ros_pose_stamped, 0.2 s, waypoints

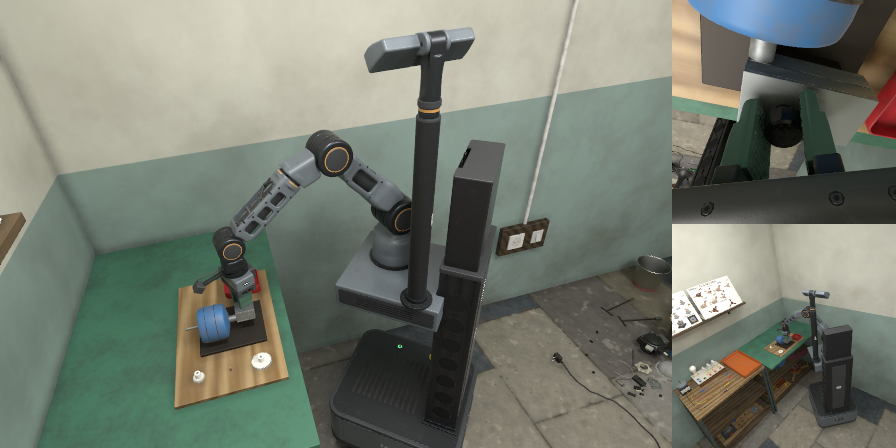R 369 384 111, 0 0 -100, 91 -41 0, 25. Base. Camera -269 1034 931, 38 -74 -56, -91 -42 -6
pose: {position: {x: 0.3694, y: 0.3844, z: 0.1107}, orientation: {x: -0.838, y: -0.545, z: -0.001, w: 0.000}}
gripper: {position: 0.0250}
base: {forward: 0.0000, left: 0.0000, turn_left: 0.000}

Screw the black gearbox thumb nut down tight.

pose: {position: {x: 0.3698, y: 0.3855, z: 0.1097}, orientation: {x: -0.855, y: -0.518, z: -0.001, w: 0.000}}
gripper: {position: 0.0000}
